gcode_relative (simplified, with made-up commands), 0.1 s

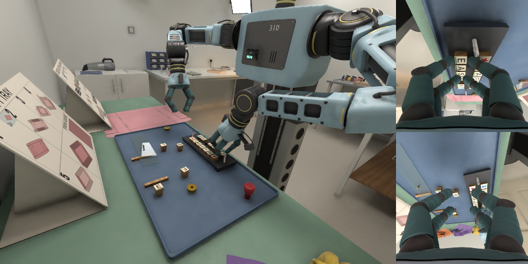R 369 -136 142, 7 34 -94, -98 22 0, 30, tips 19 -23 131, 19 23 131, -19 23 131, -19 -23 131. L 308 59 49, 1 -42 -91, 100 3 0, 21, tips 19 17 131, 19 -20 132, -19 -9 129, -19 9 128. Base. Camera 671 471 374, -49 -75 -44, -85 52 6

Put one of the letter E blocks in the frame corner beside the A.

T1 G91 G1 X16.8 Y21.0 Z-0.4 A0.4 B-0.2 C-5.7 S30.2
T2 G91 G1 X-0.2 Y0.7 Z6.1 A0.0 B0.0 C0.0 S33.9
T2 M100 (index) 0.0 1.9 0.0
T2 M100 (middle) 0.0 -2.2 0.0
T2 M100 (ring) 0.0 1.2 0.0
